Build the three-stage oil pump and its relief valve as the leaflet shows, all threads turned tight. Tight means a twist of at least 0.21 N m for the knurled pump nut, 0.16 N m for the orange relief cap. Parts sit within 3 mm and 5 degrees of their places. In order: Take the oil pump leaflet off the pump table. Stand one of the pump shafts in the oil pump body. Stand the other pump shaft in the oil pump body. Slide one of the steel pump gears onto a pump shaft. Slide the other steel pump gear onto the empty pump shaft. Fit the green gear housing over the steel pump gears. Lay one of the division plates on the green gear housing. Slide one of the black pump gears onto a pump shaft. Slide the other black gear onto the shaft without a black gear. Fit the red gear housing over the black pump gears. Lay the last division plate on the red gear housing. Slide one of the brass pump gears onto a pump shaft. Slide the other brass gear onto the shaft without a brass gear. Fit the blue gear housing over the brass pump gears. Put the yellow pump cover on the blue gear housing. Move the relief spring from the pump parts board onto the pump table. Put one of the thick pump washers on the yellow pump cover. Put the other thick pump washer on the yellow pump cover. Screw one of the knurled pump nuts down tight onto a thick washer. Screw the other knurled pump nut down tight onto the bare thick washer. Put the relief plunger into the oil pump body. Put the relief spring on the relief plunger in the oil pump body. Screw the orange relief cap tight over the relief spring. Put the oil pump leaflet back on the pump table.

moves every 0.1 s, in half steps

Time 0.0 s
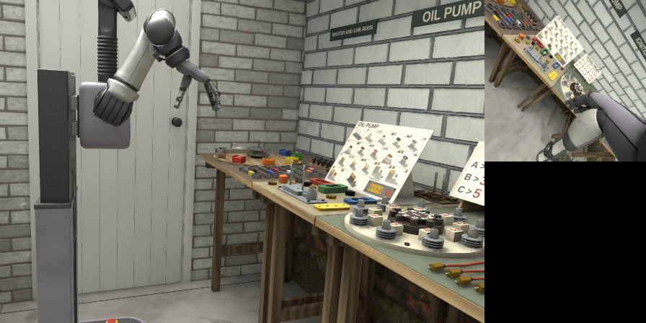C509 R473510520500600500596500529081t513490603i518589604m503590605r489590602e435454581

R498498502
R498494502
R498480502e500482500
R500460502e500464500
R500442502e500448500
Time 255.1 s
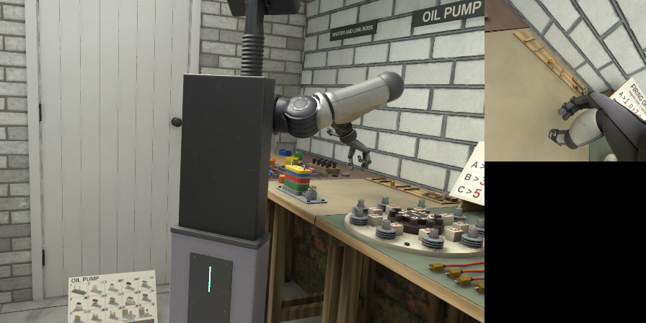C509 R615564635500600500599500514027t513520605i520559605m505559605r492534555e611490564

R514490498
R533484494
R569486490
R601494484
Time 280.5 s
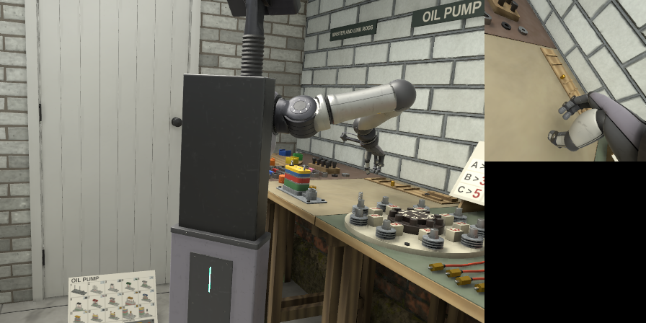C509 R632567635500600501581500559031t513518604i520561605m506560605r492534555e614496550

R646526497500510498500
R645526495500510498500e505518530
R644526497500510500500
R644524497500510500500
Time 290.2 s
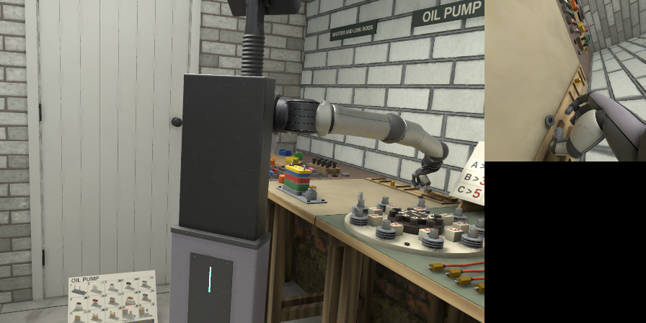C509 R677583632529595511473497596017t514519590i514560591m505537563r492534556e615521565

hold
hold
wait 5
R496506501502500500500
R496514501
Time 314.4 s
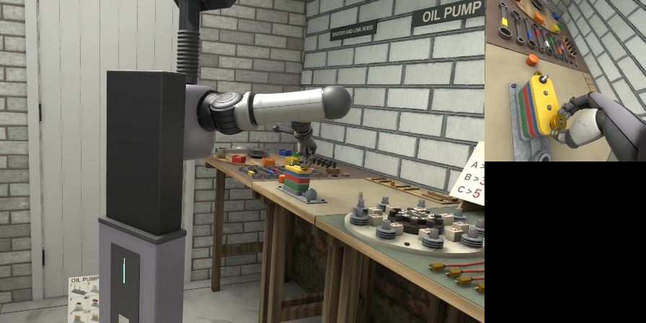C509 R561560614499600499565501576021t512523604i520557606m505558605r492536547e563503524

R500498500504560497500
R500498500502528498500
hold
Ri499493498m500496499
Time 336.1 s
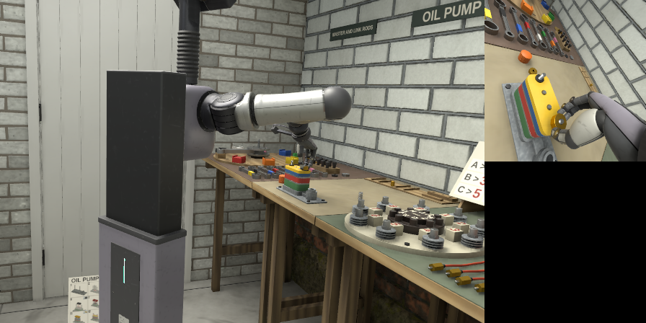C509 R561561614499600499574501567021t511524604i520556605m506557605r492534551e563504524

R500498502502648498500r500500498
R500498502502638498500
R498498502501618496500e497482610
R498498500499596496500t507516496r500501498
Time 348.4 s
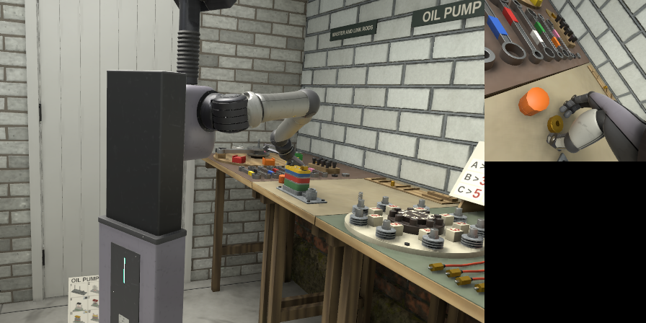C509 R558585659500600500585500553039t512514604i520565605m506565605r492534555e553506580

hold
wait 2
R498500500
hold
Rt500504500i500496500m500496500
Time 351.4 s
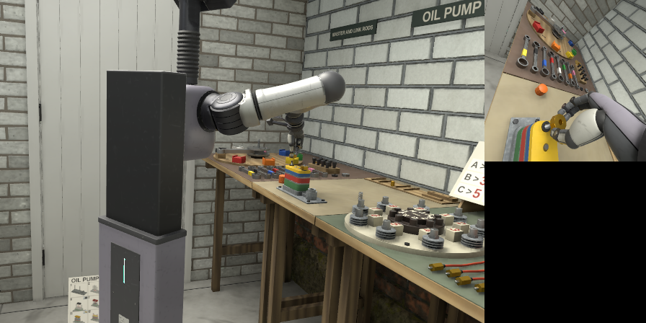C509 R553555636500600501535500594021t512523604i520556605m505556605r491536546e562493542

hold
hold
hold
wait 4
R498506500500498500500
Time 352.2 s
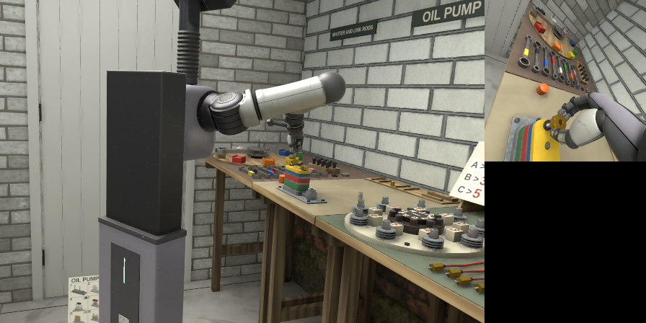C509 R553555635500600500535500594021t512523604i520556605m505556605r491536546e562494542

R496512501
R496516501
R496518501
R496518501
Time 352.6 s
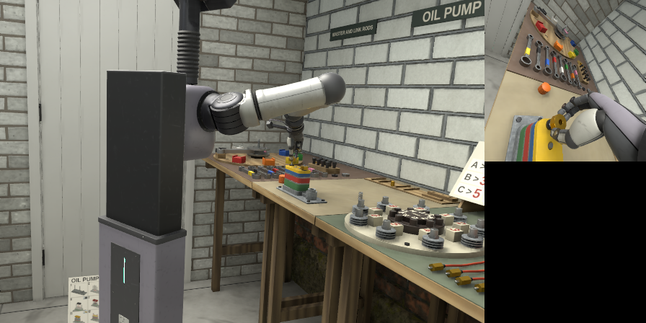C509 R553558635500600500534500594021t512523604i520556605m505556605r491536546e563494542

R498518500500506498500
R498514500500538498500
R498508500500576498500e495492543
R498502500500608500500
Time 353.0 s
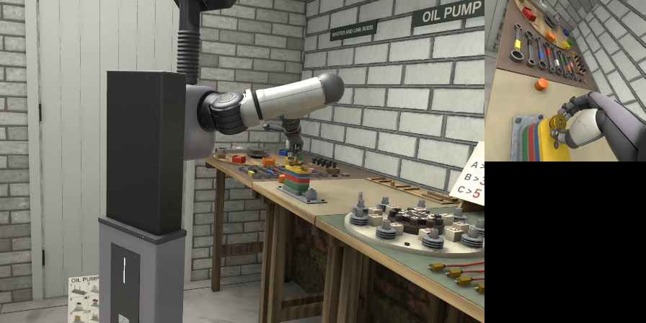C509 R552560635500600500553500585021t511523604i520557605m505556605r491536546e562494545

R498500498500624500500
R500500498502630500500
R498500498502626498500e471488599
R498500498502594498500
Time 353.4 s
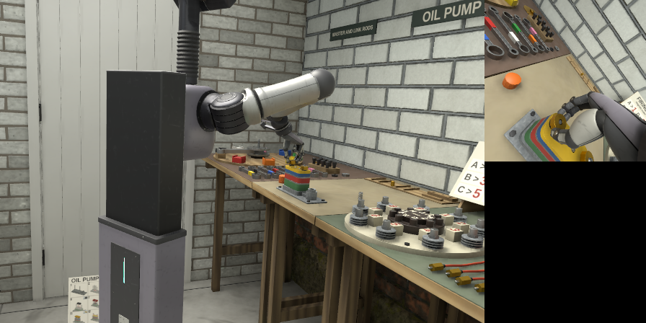C509 R552560636499600500594500534021t512523604i520557605m505556605r491536546e559491559

hold
R498500498500524498500
hold
hold
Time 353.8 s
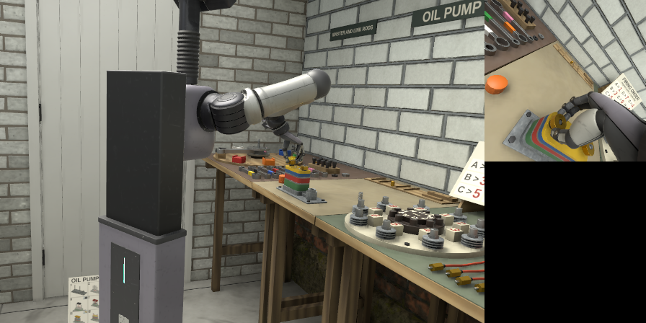C509 R552560636501600500598499518021t511523604i520557605m505556605r491536546e557491565

hold
R508500499t501509498i500496499m500495499
R517500503t500503500i500499500m500498500
R522500512500494500500t500499500i500501500m500501500
R526500522500490500500t500499500i500503500m500503500
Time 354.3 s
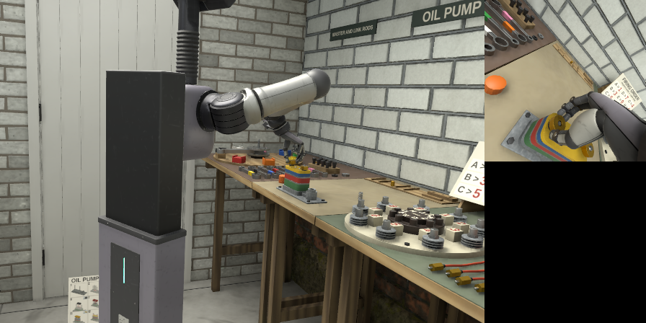C509 R553560636501600500598500518025t511518605i520556605m505555605r491536546e557491565

R529500525500486500500t500500499i500505500m500505500
R529500525500482500500t501503499i500505500m500505500
R532502519500482500500t503505499m500505500r500499504
R532502511502482500500t504510499i500503500r500499505
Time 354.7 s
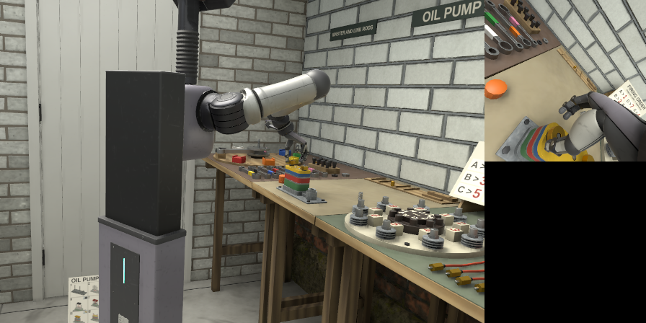C509 R557560639500600500597500526044t511505604i520562605m505561605r491536547e557492565

R532502498502482500500t503514499r500500505
R529500489502482500500t500518499r501499505
R521500478500482498500t496520499i500500501
R511500472500482498500t494519499r500499503
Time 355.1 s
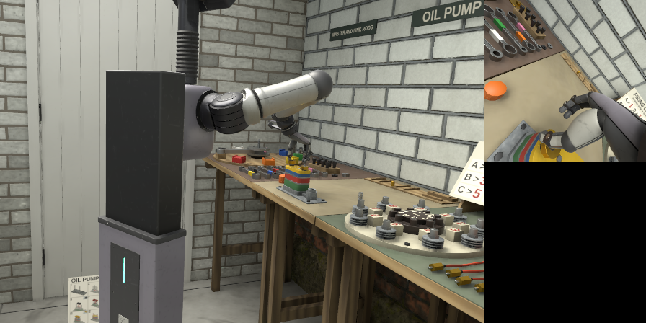C509 R560560640500600501594500534039t525512604i520563605m505563605r492534554e558492561

R497502470500480498500t489514498e512506463
R483500473500480500500t488504500r500500501
R471500485500480500500t487497501
R465500500500480500500t489492502
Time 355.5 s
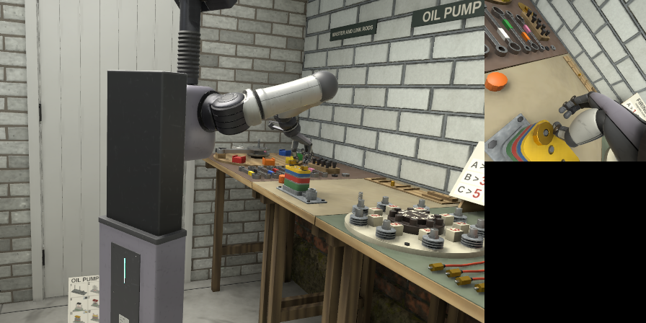C509 R560560636500600500591500541020t515530601i520563606m505563605r492534555e560492556

R466500512500480500500t492488502
R469500522500480500500t497485502
R479500528500480500500t501484503
R485500533500480500500t505485503
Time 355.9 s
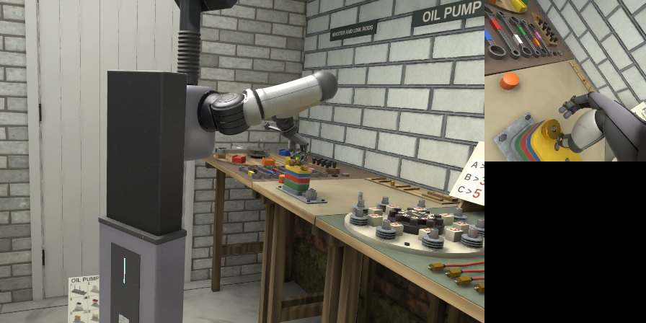C509 R557560637501600500586500551031t499520602i520563606m505563605r492534555e560492557

R496498535500480500500t512488503
R507498531500480500500t514495502
R520498523502482500500t518502502
R527500514502482500500t516510501
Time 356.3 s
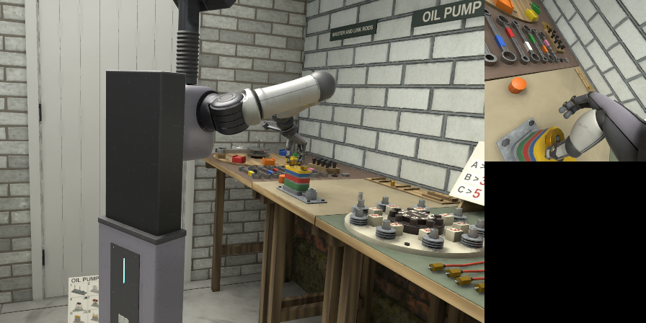C509 R556560641500600499580500559052t508499604i520563606m505563605r492534555e559493558

R527500501502482500500t512516500
R523500492502482500500t505520500
R515500483500482500500t498522499
R508500476500482500500t493521499
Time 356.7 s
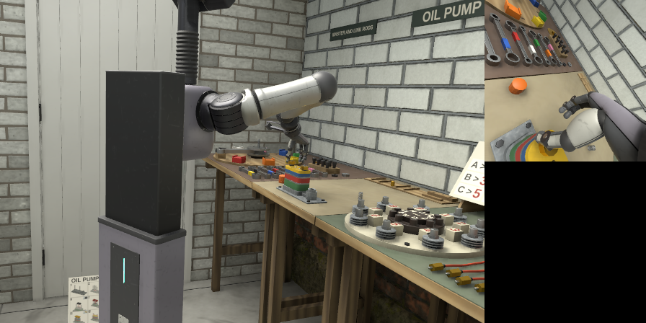C509 R558560641500600500575500566043t529507604i520563606m505563605r492534555e560493555

R499500474500482500500t490518499
R489500473500480500500t485511499e509510468
R480500479500480500500t482502501
R474498488500480500500t481493503
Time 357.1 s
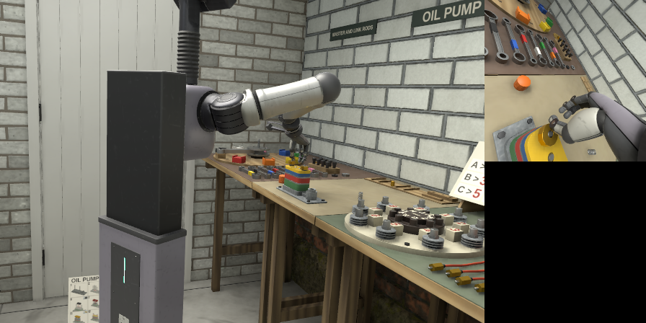C509 R558561639500600500569500572016t524535599i520563606m505563605r492534555e562494551

R469500499500480500500t484485504
R471500511500480500500t484477505
R477500518500480500500t485472506
R485500521500480500500t488466505
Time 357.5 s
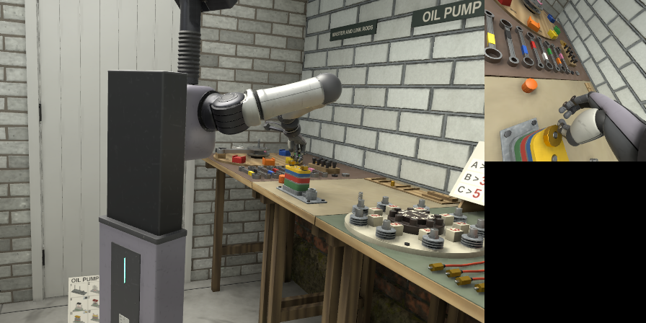C509 R555560640500600500563500578012t512538598i520563606m505563605r492534555e562494552

R495500519500480500500t492463504
R505502515500480500500t496461503
R511504506500480500500t499462502
R516506497500482500500t502463500
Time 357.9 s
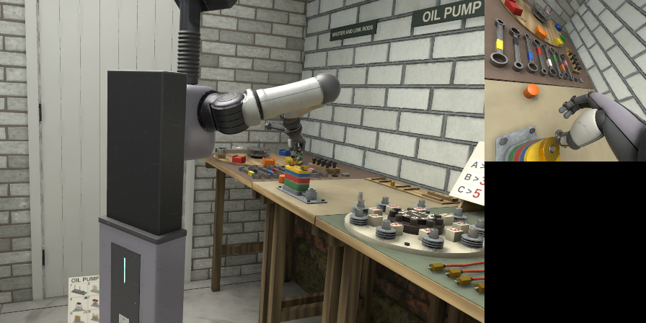C509 R556560644500600501554499584028t505523603i520563606m505563605r492534555e561494553

R516508485498482500500t504465498
R512508476498482500500t504466497
R500508467498482500500t504468497
R486504466500482500500t509474497
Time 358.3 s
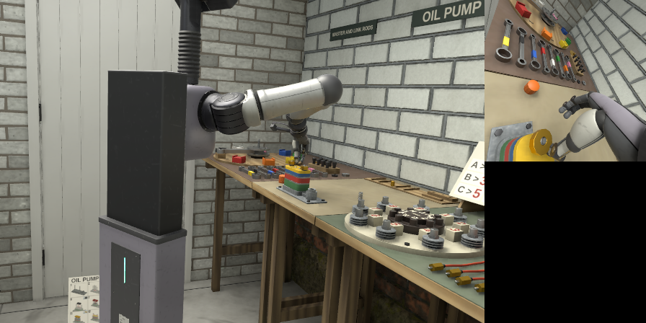C509 R559561642500600499546501589055t506496603i520563606m505563605r492534555e562495550

R480496477502482500500t508500500
R477498484502482500500t502521503
R474500490500482500500t500524502
R471500497500482500500t499519501
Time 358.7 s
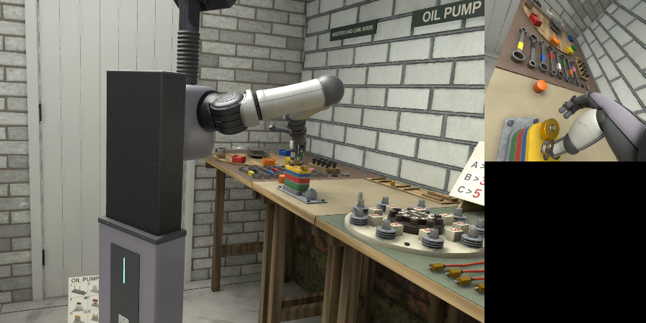C509 R556561639500600500537500593045t513505605i520563606m505563605r492534555e563495546

R471498509500482500500
R473498521500482500500t501507500
R481498530500482500500t504507500
R490498534500482500500t505510499
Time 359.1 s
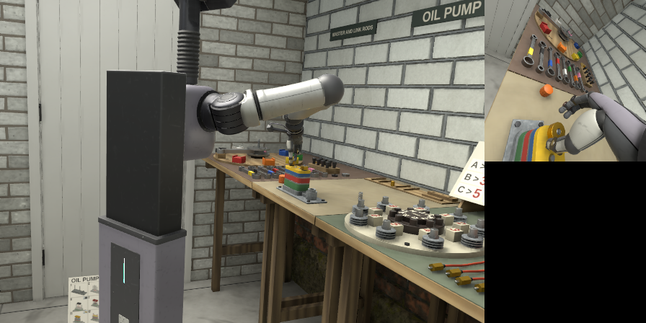C509 R552561640500600500528500596043t510507605i520563606m505563605r492534555e562495548

R502498532502482500500t505513499
R513498528502482500500t502515499
R524500520502482500500t498516499
R528500507500482498500t494513498
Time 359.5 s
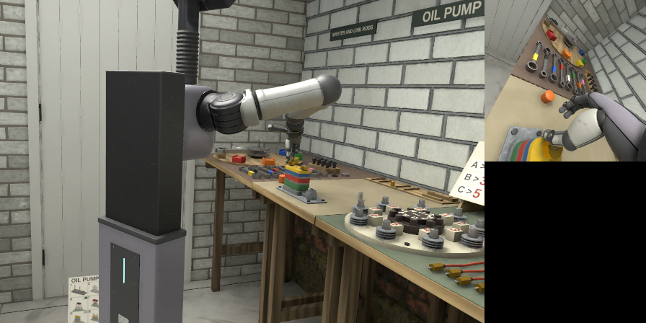C509 R552561644500600500519500598035t521516604i520563606m505563605r492534555e562495550

R528500495500482498500t492509499e506516487
R524500484500482500500t490503499
R510500474500482500500t491497500
R499500472500484500500t493493501
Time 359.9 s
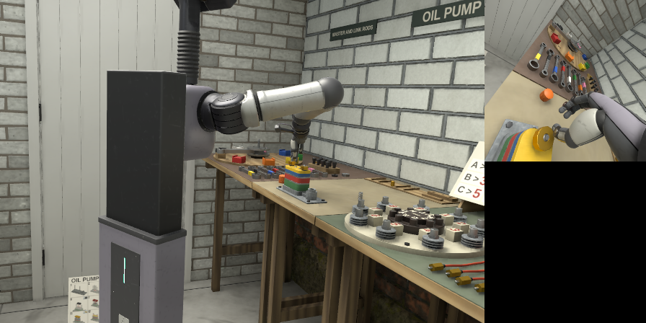C509 R556561643500600500510500600022t513528602i520563606m505563605r492534555e563497548

R494500477500488500500t495489502
Rt498486503
Rt501485503
Rt504486502
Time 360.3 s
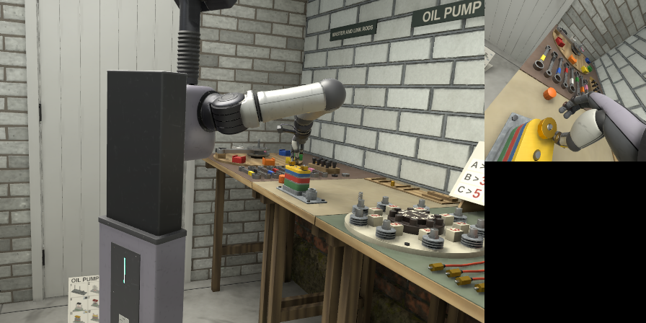C509 R556561640500600500505500600032t506519604i520563606m505563605r492534555e563498545

Rt506490501
Rt506494500
R496498501t506498500
R489498496500498500500t505501500
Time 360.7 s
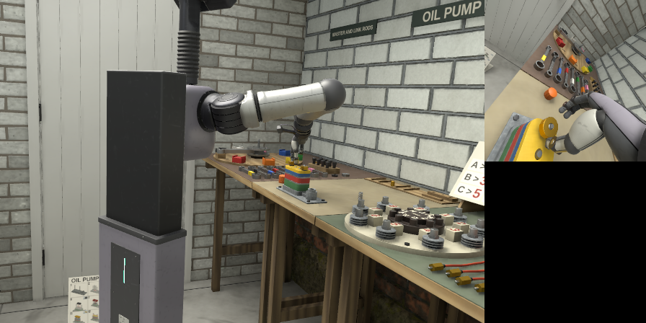C509 R556561640500600500504500600043t511508605i520563606m505563605r492534555e563498545

R482496491500496500500t504503500
R474496492500494500500t503505500
R469498499500492498500t503506500
R470498511500492498500t502507500
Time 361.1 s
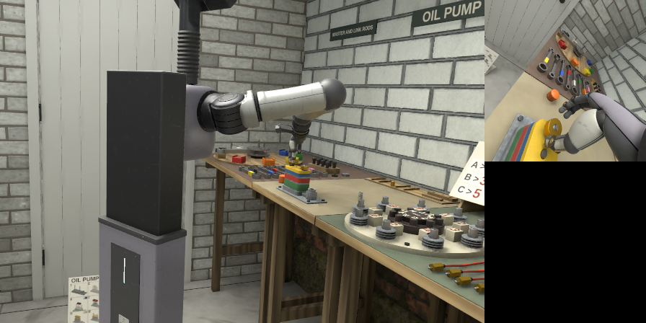C509 R553561639500600500502500600041t513509605i520563606m505563605r492534555e563498544

R473500521500492500500t502507500
R482498527500492500500t502509500
R493500532500492500500t502511499
R505500530500492500500t500512499
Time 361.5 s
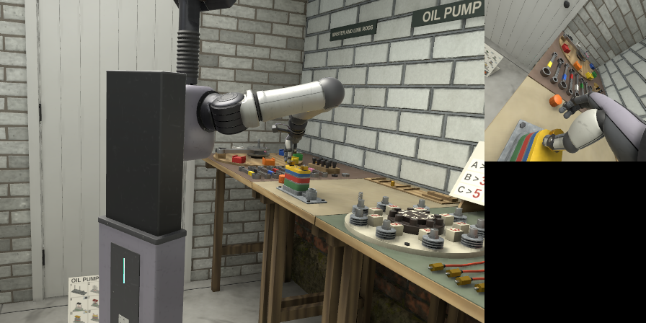C509 R550561641500600500497500600042t517509605i520563606m505563605r492534555e563497548

R517500526502492500500t497513499
R525498516502492500500t494511499
R531500505500492500500t492508499
R529500493500492500500t490503499
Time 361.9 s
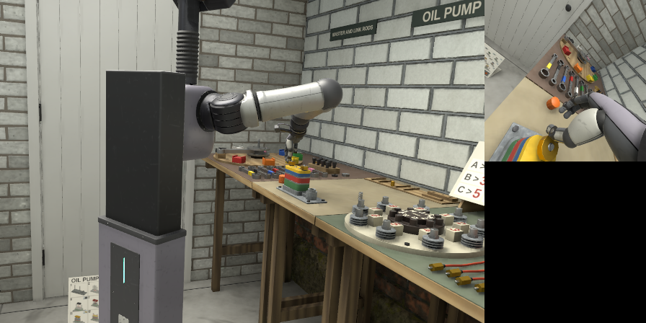C509 R552561645500600500493500600027t519523604i520563606m505563605r492534555e563498550

R523500482500492500500t490498500
R512500474500492498500t491493501
R501502469500492498500t494490501
R491502471500492500500t497487502
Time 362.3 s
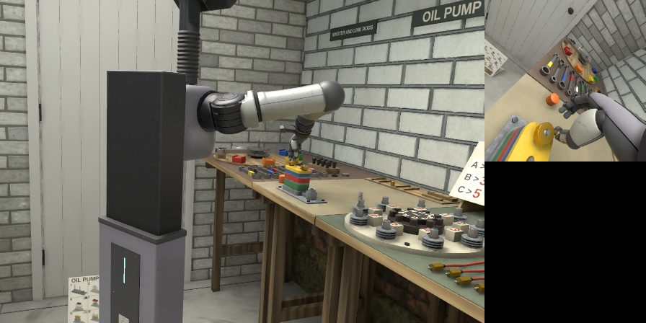C509 R555561642500600500489500599024t508527602i520563606m505563605r492534555e564499547

R479502475500492500500t500485502
R471500485500492500500t503486502
R466500494500492500500t507489501
R467498508500492500500t509494501e500504512
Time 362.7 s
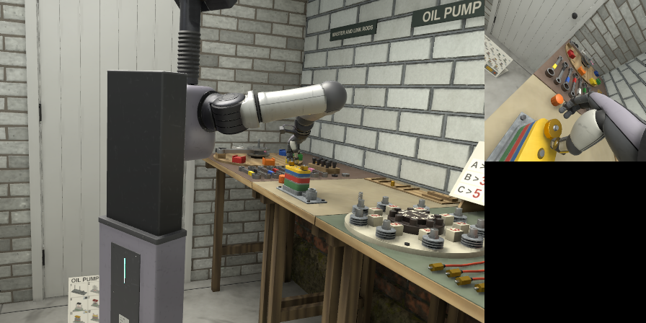C509 R552561639500600501485500599040t505510604i520563606m505563605r492534555e564500544

R473498517498492500500t510499501
R482498525500492500500t508503501
R493500530500492500500t506507500
R505500528500492500500t503510500
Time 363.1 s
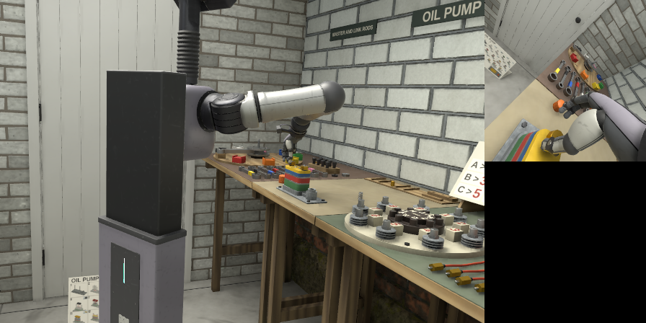C509 R549561641500600500481500598047t517503605i520563606m505563605r492534555e564500547

R514500524500492500500t499513500
R523500516t496514500
R530500507500492500500t492515499
R532502494500492498500t489512499
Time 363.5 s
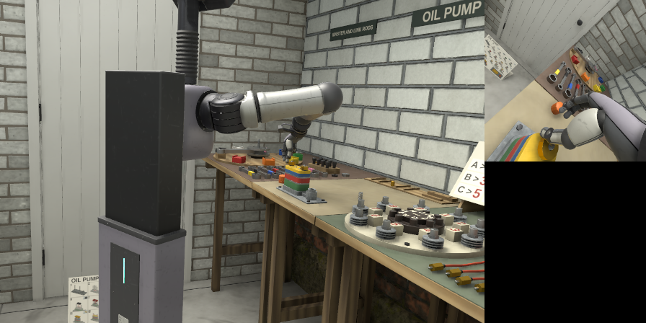C509 R550561644500600500477500597036t526515604i520563606m505563605r492534555e564501550

R530502485502492498500t486507500
R523500478502492498500t484501500
R516500473502490498500t481495501
R505500473500490498500t479490502
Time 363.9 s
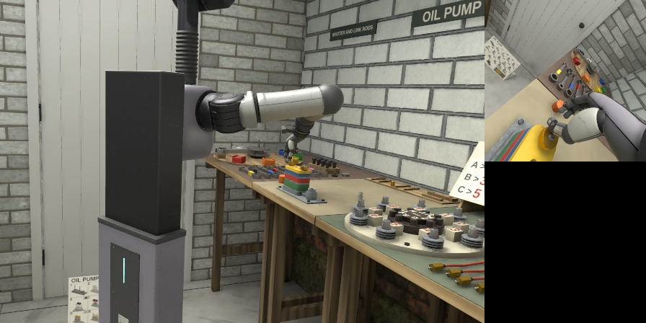C509 R551561642500600500474500596020t526531601i520563606m505563605r492534555e564502547

R499500474500492498500t477485503
R502498477500494500500t478479503
R507498483t475475502
Rt475470501
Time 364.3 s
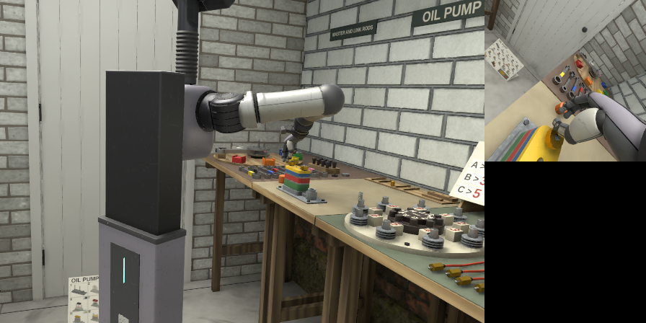C509 R549561640500600500470499595016t518535601i520563606m505563605r492534555e564502545

Rt475466500
R518498489500500498500t475462499
Rt476459498
Rt476457496
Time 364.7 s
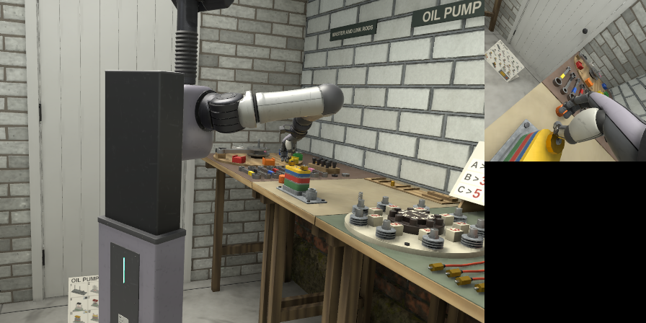C509 R548561640499600501469499595019t514532602i520563606m505563605r492534555e564502545

R524502484t476457495
R515502481
R505502481
R498502490t478458494
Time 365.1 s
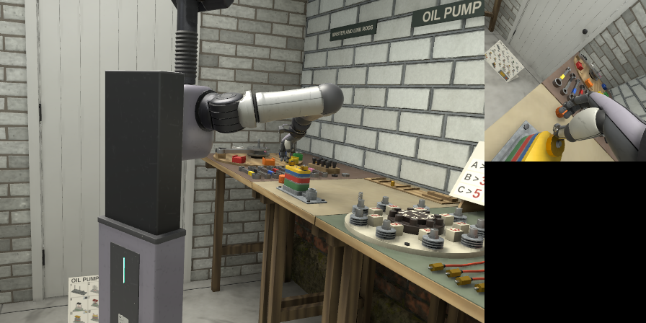C509 R547561640499600501469499595021t511530603i520563606m505563605r492534555e564502545

R494502501t481459495
R498502514t484461495e499504527
R504502524t488465495e498504533
R506502521t490470495
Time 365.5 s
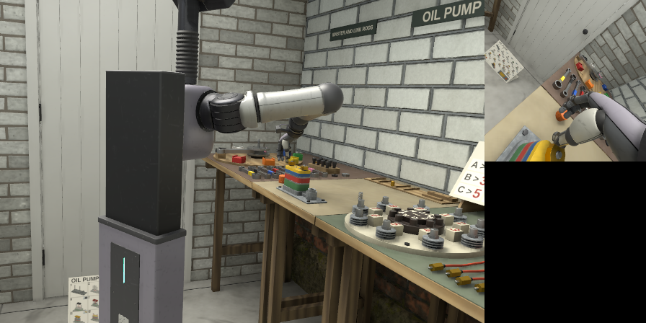C509 R545561642500600501469499595030t506521604i520563606m505563605r492534555e564502549

R506502509t492477496
R506502477t492483496
R513500447t494488497
R535500435t496489497
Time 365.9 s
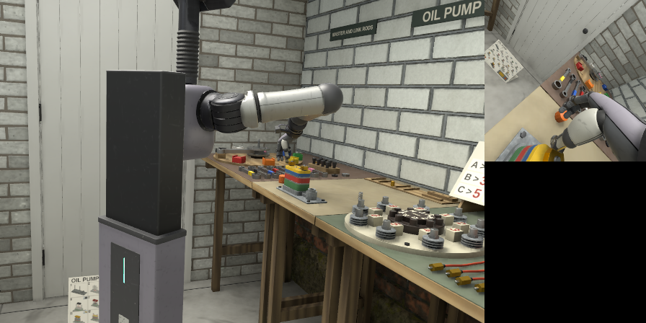C509 R545561643500600501470499595033t506517603i520563606m505563605r492534555e564501549

R556498439t498486498
R558498457t499486498
R537500481t502500500
Rt506508503
